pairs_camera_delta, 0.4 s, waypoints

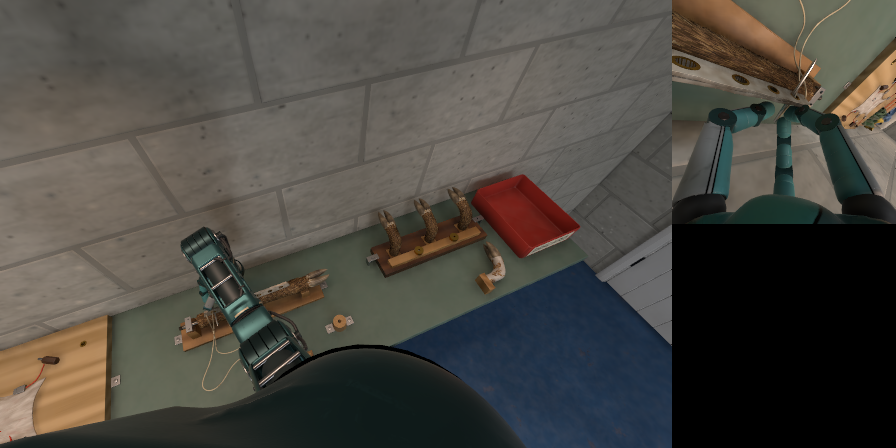R -329 200 796, -49 66 57, -77 -2 -64, 10, tips 0 -22 152, 8 4 153, -8 4 153. Base. Head 17 54. Camera 860, 0 -59 -81

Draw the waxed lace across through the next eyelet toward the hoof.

position x=-1 y=+0 z=+0 grip=-4 thumb thumb_x=+0 thumb_y=+4 thumb_z=+2 index index_x=+0 index_y=+0 index_z=-1 middle middle_x=+1 middle_y=+0 middle_z=-1 | base forward=+1 left=+0 turn_left=+0.0
